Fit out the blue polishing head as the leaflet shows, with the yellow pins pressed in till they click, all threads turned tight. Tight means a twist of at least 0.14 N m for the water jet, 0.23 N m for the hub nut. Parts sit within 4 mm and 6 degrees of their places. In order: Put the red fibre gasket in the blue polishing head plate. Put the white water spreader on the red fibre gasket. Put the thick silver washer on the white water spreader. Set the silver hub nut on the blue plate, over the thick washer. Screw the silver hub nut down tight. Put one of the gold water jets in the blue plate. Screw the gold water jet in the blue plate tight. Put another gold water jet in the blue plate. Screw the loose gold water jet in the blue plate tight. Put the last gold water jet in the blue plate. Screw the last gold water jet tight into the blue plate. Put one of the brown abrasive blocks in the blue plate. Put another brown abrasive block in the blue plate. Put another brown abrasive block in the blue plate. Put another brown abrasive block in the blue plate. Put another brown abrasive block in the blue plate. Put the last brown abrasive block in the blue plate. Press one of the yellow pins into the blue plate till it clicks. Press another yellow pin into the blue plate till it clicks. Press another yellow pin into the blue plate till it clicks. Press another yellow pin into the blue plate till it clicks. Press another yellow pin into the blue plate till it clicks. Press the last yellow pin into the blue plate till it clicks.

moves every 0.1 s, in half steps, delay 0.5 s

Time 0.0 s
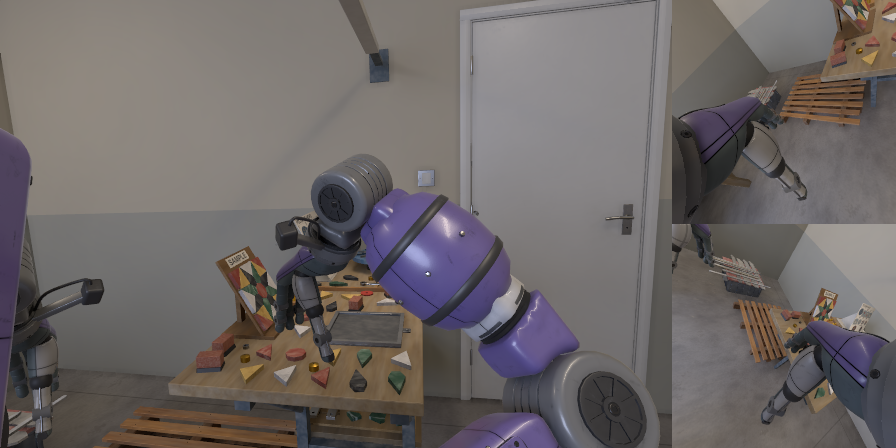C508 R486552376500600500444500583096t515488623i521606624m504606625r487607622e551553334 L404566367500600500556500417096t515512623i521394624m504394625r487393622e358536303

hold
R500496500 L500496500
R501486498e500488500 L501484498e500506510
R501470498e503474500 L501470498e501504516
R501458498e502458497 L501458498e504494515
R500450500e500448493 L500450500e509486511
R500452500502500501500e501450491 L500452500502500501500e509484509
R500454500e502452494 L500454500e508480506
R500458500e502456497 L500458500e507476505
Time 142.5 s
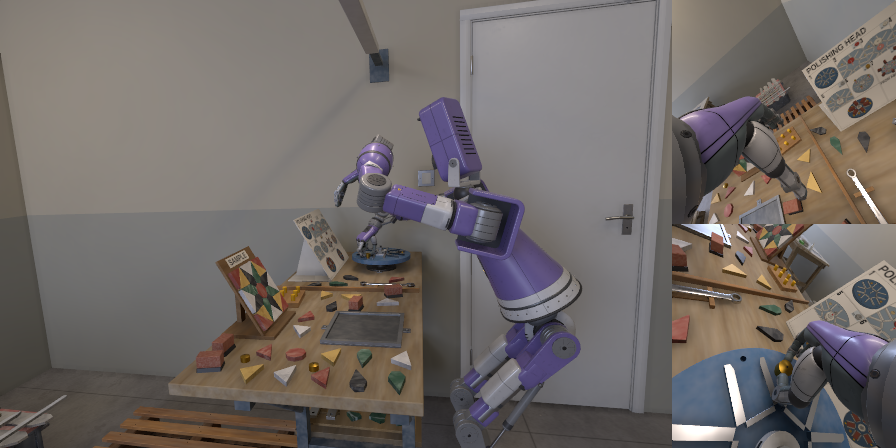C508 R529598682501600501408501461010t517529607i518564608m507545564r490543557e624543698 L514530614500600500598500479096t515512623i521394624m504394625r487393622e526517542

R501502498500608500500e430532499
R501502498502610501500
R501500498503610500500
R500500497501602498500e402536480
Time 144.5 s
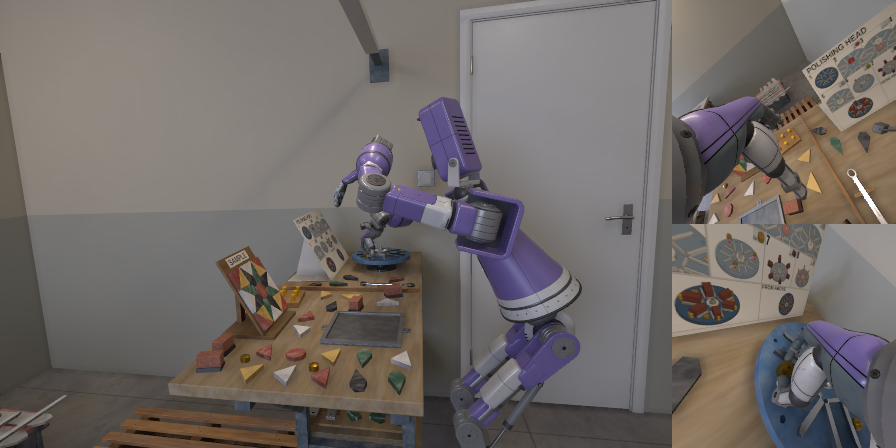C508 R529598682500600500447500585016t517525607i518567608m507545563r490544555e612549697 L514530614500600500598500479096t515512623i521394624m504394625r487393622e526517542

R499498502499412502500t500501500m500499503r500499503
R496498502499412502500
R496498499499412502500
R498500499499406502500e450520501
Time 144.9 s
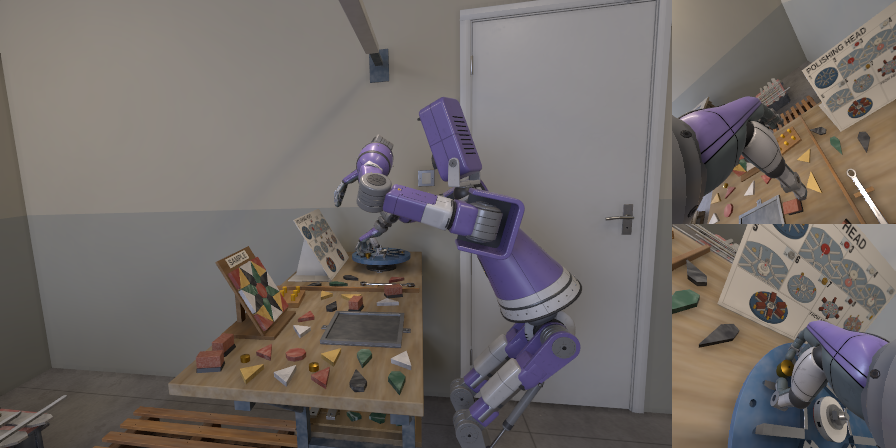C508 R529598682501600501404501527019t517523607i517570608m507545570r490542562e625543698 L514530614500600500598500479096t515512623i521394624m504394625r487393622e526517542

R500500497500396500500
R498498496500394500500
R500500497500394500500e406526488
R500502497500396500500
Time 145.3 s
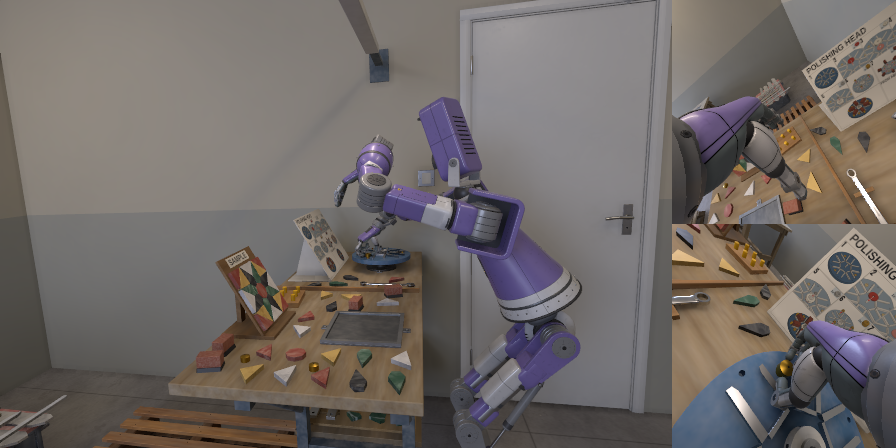C508 R529598682500600501406500465018t517524607i517570608m506543574r490541566e623544698 L514530614500600500598500479096t515512623i521394624m504394625r487393622e526517542

R500500497501394498500
R502502497501396498500
R501500498501408498500
R501500498501446498500e454494482
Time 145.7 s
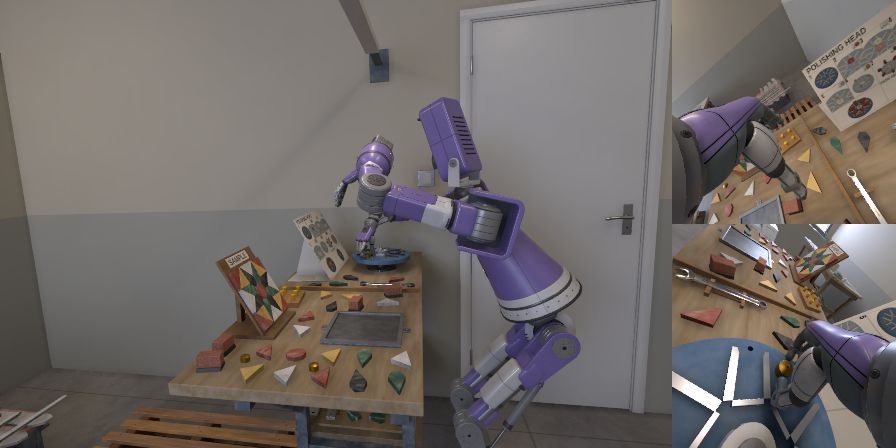C508 R529598681500600500453500412018t517524607i517570608m506543574r490541566e607549697 L514530614500600500598500479096t515512623i521394624m504394625r487393622e526517542

R500500500503482500500
R503500502
hold
R500502500501500498500
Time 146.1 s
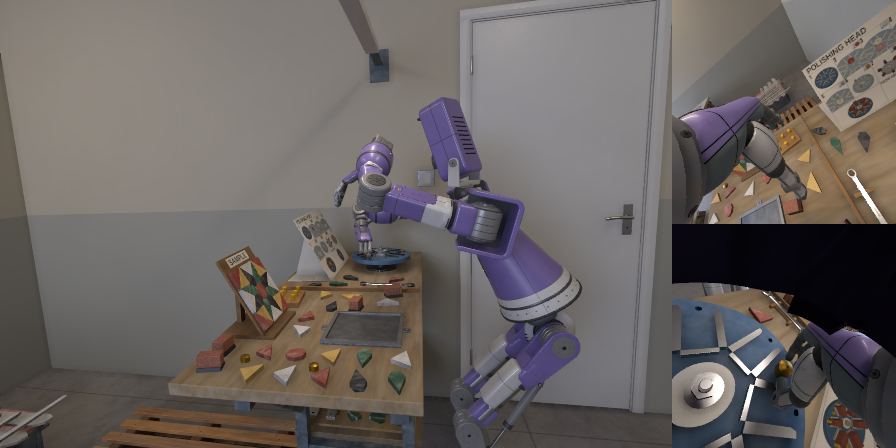C508 R529598681499600499527499404018t517524607i517570608m506543574r490541566e588552691 L514530614500600500598500479096t515512623i521394624m504394625r487393622e526517542

hold
hold
Rt501504500i501496500
R502500501500502500500t501505500i501494500
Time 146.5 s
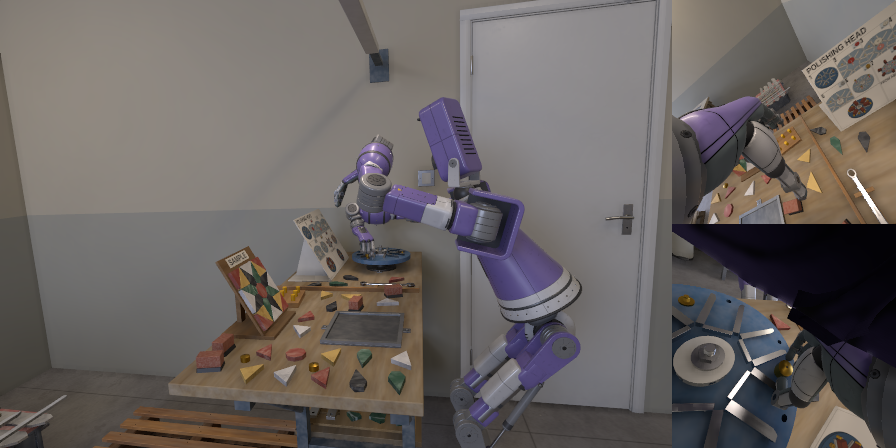C508 R529598681499600499541500409018t517524607i517570608m506543574r490541566e586551690 L514530614500600500598500479096t515512623i521394624m504394625r487393622e526517542

hold
R500500500500502500500t500498500i501494500
R500500500500502500500i500499499
R500500500500510500500t500503498i500496497m500500499r500500499
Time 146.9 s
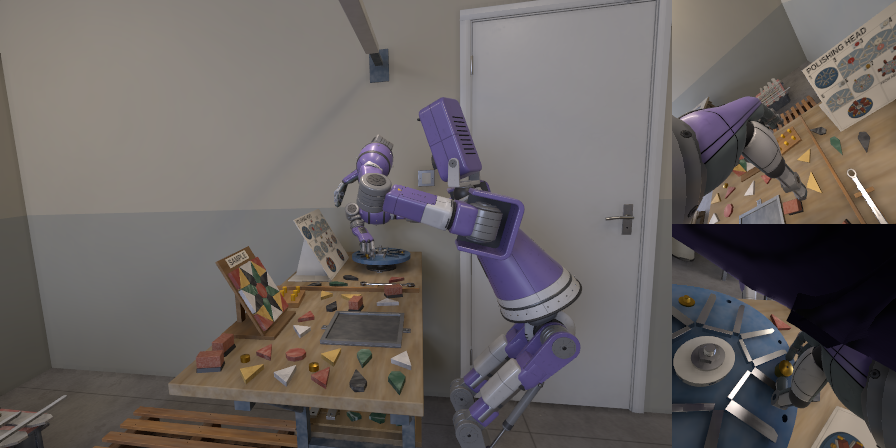C508 R529598681500600500541500409018t517524607i517570608m506543574r490541566e586551690 L514530614500600500598500479096t515512623i521394624m504394625r487393622e526517542

R499500502500544500500t500508497i501492496m500500497r500500497
R499500502500580500500t501511496i502489495
R500500503500598500500m500500497r500500497
R500500503500604500500t501511496i502488495m500500497r500500497
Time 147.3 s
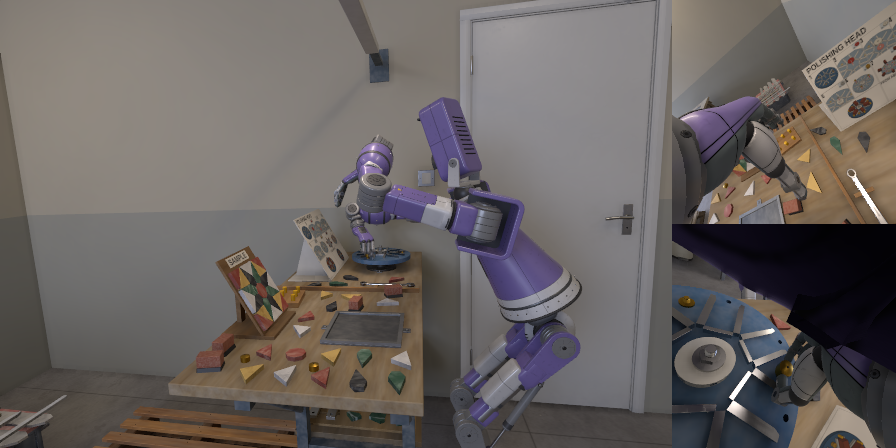C508 R529598681500600500540500408013t517526607i518564609m506543574r490541566e586551690 L514530614500600500598500479096t515512623i521394624m504394625r487393622e526517542

R500500503499604502500m500500497
R500500503499604502500m500500497r500500497
R500500503500606500500m500500497
R502500501500604500500m500500497r500501497
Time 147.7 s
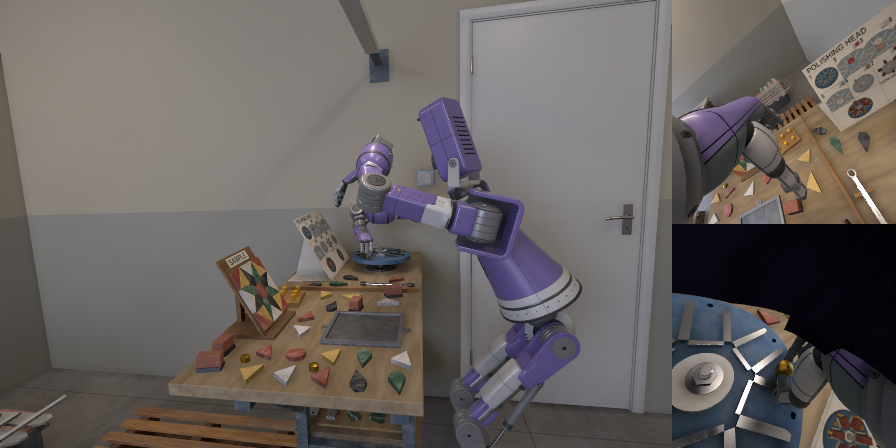C508 R529598681500600500503500400010t517528606i518563607m507544571r490541563e598551695 L514530614500600500598500479096t515512623i521394624m504394625r487393622e526517542

R502500501499598502500
R502500501499592502500m500501498
R503502500500586500500m500501498r499501499
R501502498500586500500
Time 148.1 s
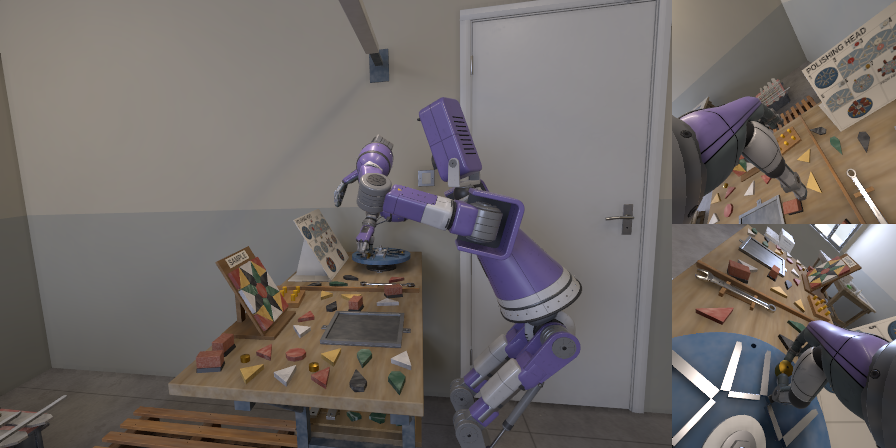C508 R529598682500600500434501425010t517529607i518563608m507544567r490541559e617547698 L514530614500600500598500479096t515512623i521394624m504394625r487393622e526517542

R501502498500590500500
R501502498500594500500
R501502498500602500500e443522501
R501502498502604501500
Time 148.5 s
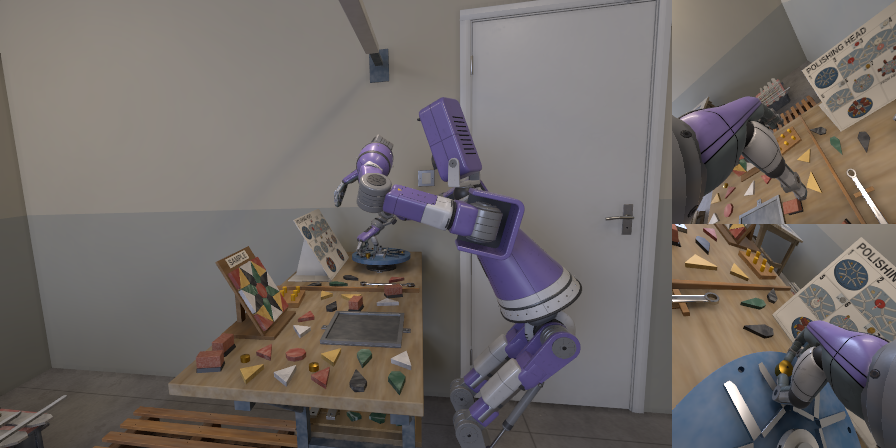C508 R529598682501600500401501484010t517529607i518564608m507544564r490542557e626542698 L514530614500600500598500479096t515512623i521394624m504394625r487393622e526517542

R501500498503604500500
R501500498501606498500
R501500498501592498500
R501500498501556498500
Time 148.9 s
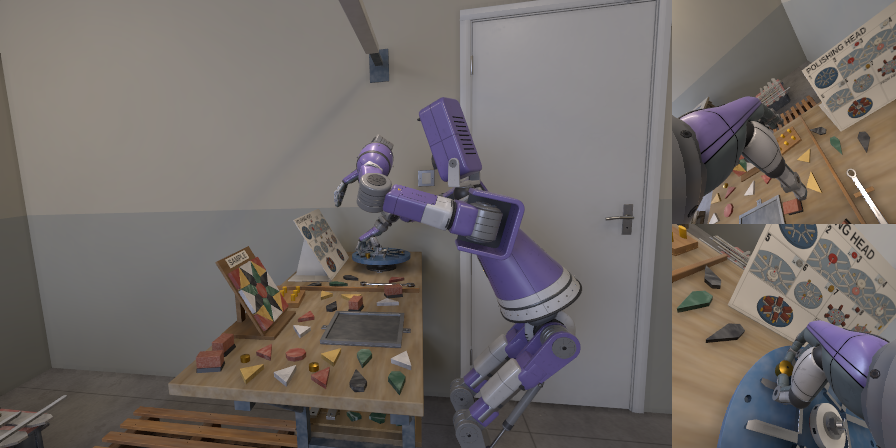C508 R529598682500600499413501549010t517529607i518564608m507545563r489542556e620545698 L514530614500600500598500479096t515512623i521394624m504394625r487393622e526517542

hold
R500500500
hold
Rt501507497i502491496
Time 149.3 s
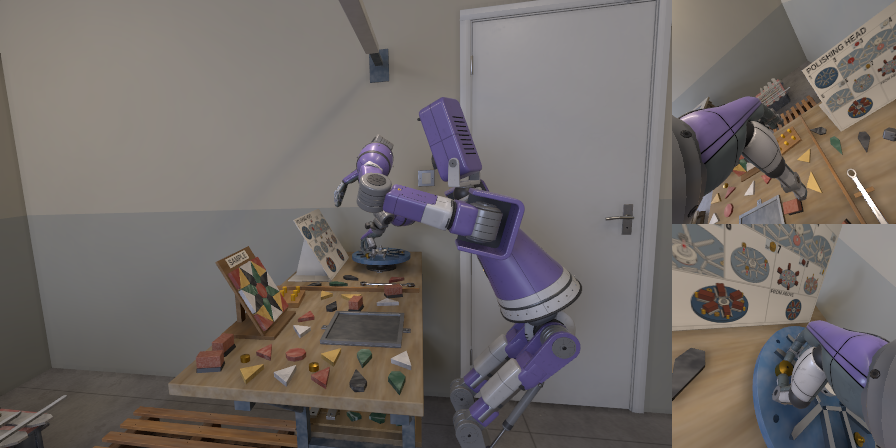C508 R530598682499600500468500595010t517529607i518564608m507545563r489542556e602553695 L514530614500600500598500479096t515512623i521394624m504394625r487393622e526517542

Rt500502499i500498499
Rt500499500i500501500
R500500500500498500500t500498500i500501500
R499500502500486500500t500497500i500502500
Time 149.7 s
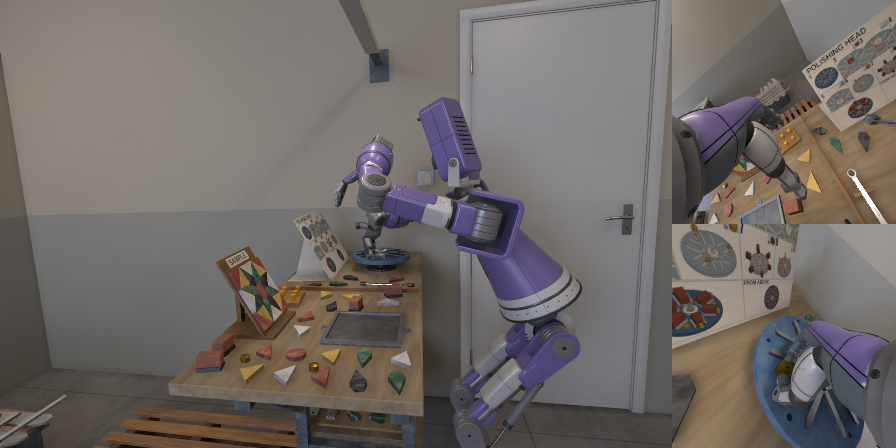C508 R530598682500600500484500599011t517529607i518564608m507545563r489542556e599554695 L514530614500600500598500479096t515512623i521394624m504394625r487393622e526517542

R499502502500448500500t500497500i500502500
R499500502500414500500t499495500i499505499m500499503r500499502
R502500501500398500500t499498499m500500506r500499505
R500500500498396499500t500500499m500499507r501499505
R497500500498394499500m500500506r501499506
R497498500499398502500m500500505r500499505
R499498502498404503500
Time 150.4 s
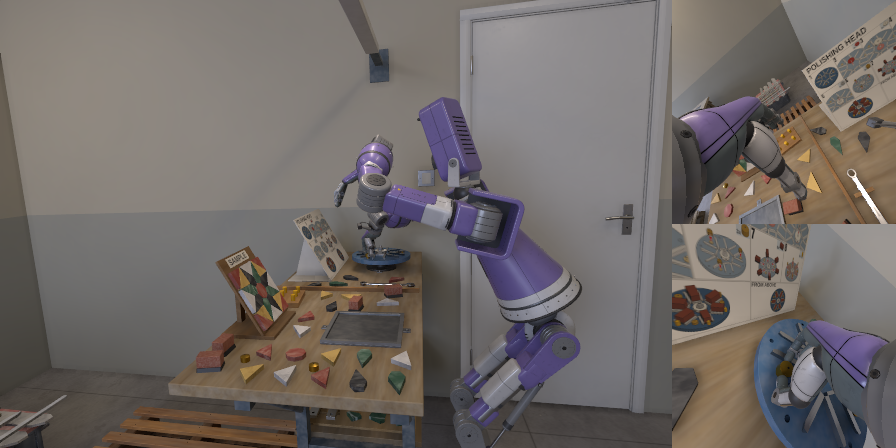C508 R529598682500600500460500592016t517525607i517567608m507545563r489542556e608551697 L514530613500600500598500479096t515512623i521394624m504394625r487393622e526517542

R499498502498408503500
R497498500499412502500
R497498500499414502500m500500501
R498500499500410500500
